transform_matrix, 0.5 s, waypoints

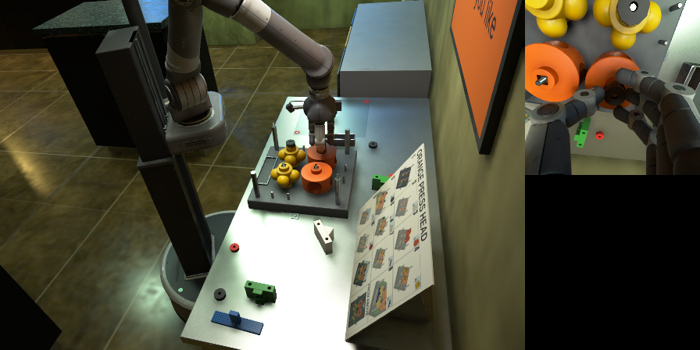R 468 -194 137, -1 1 -100, 27 96 0, 26, tips 0 -22 175, 30 12 174, 0 26 178, -30 13 174. Base. Camera 253 -1196 863, 1 78 -63, 98 -12 -14
matrix: -0.963 0.271 -0.005 0.468 0.271 0.963 0.006 -0.194 0.006 0.004 -1.000 0.137; gripper: 0.026; thumb: 0.000 -0.022 0.175; index: 0.030 0.012 0.174; middle: 0.000 0.026 0.178; ring: -0.030 0.013 0.174
base: 0.000 0.000 0.000

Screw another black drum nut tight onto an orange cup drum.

matrix: -0.281 0.960 -0.001 0.468 0.960 0.281 0.001 -0.191 0.001 0.000 -1.000 0.138; gripper: 0.011; thumb: 0.000 0.001 0.165; index: 0.030 0.008 0.173; middle: 0.000 0.006 0.172; ring: -0.030 0.009 0.173
base: 0.000 0.000 0.001
